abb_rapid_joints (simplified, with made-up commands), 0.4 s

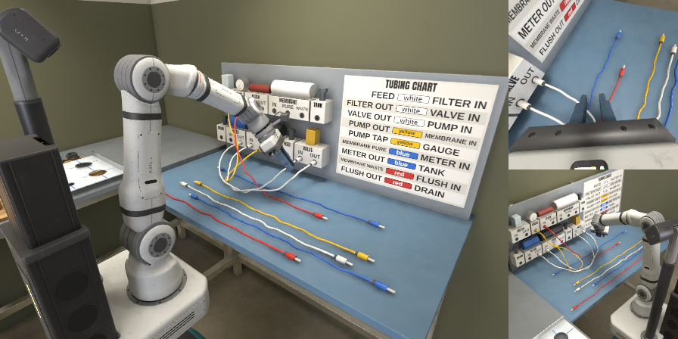R joints 1 3 115 -42 50 86, 528 -123 130, 29 -52 -80, -89 -46 -2, 22. Torso joints 281. Camera -255 -664 531, 68 61 -40, 66 -75 -2
MoveAbsJ [1.0,2.8,114.9,-42.2,50.2,86.2], v10, fine, tool0;
g_MoveTo 22.2;
Set_torso [280.5];

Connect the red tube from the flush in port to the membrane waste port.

MoveAbsJ [11.7,8.1,116.6,-46.5,49.9,97.7], v300, fine, tool0;
